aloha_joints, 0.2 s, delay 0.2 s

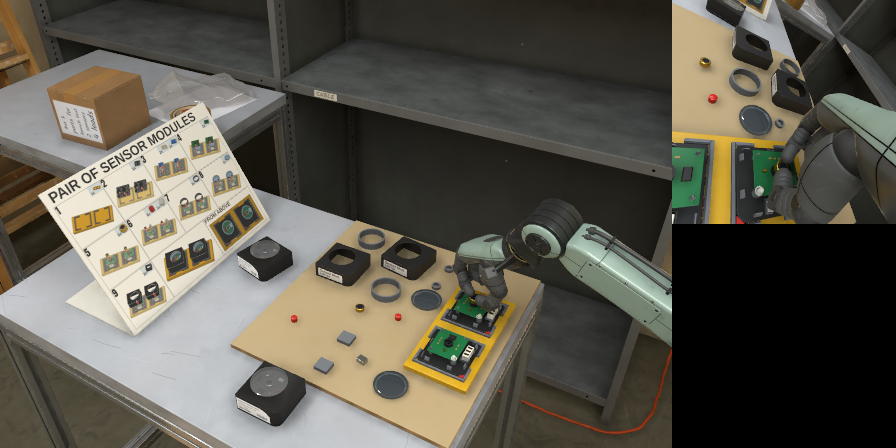R joints 20 -5 113 -15 -74 24, 497 -187 45, 0 0 -100, 71 -70 0, 2, tips 22 40 128, 24 69 131, 8 54 76, -13 52 67. Torso joints 832. Base. Camera 416 696 829, 30 -76 -58, -94 -34 -3
[0.352, -0.093, 1.970, -0.257, -1.283, 0.424, 0.02, 0.022, 0.040, 0.128, 0.024, 0.069, 0.131, 0.008, 0.054, 0.076, -0.013, 0.052, 0.067, 0.832, 0.000, 0.000, 0.000]

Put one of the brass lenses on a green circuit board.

[0.197, -0.003, 1.868, -0.568, -1.554, 1.031, 0.00, 0.024, 0.051, 0.123, 0.026, 0.059, 0.126, 0.008, 0.054, 0.076, -0.013, 0.051, 0.068, 0.832, 0.000, 0.000, 0.000]
